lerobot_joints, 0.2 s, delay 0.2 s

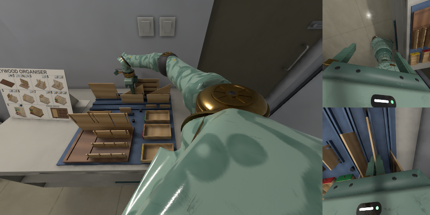R joints 89 50 -95 47 -115 93 -60, 566 -507 84, 0 0 -100, 49 -87 0, 3. L joints 142 48 -110 112 160 -113 97, 402 219 361, 0 0 -100, 0 -100 0, 110. Torso joints 326. Base. Head -62 46. Camera 109 -71 543, 33 -61 -72, -88 -48 0
{"right_j1.pos": 88.9, "right_j2.pos": 50.2, "right_j3.pos": -94.6, "right_j4.pos": 47.3, "right_j5.pos": -114.5, "right_j6.pos": 93.4, "right_j7.pos": -60.3, "right_grip.pos": 3, "left_j1.pos": 142.3, "left_j2.pos": 47.8, "left_j3.pos": -110.3, "left_j4.pos": 112.2, "left_j5.pos": 159.5, "left_j6.pos": -113.4, "left_j7.pos": 97.1, "left_grip.pos": 100, "t1.pos": 326.1, "forward.pos": 0.0, "left.pos": 0.0, "turn_left.pos": 0.0, "pan.pos": -61.6, "tilt.pos": 45.8}

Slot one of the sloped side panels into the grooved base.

{"right_j1.pos": 90.6, "right_j2.pos": 50.8, "right_j3.pos": -95.1, "right_j4.pos": 48.3, "right_j5.pos": -115.1, "right_j6.pos": 95.2, "right_j7.pos": -60.7, "right_grip.pos": 0, "left_j1.pos": 142.4, "left_j2.pos": 47.9, "left_j3.pos": -110.3, "left_j4.pos": 112.3, "left_j5.pos": 159.5, "left_j6.pos": -113.4, "left_j7.pos": 97.1, "left_grip.pos": 100, "t1.pos": 326.1, "forward.pos": -0.2, "left.pos": -0.1, "turn_left.pos": 0.0, "pan.pos": -61.6, "tilt.pos": 45.8}
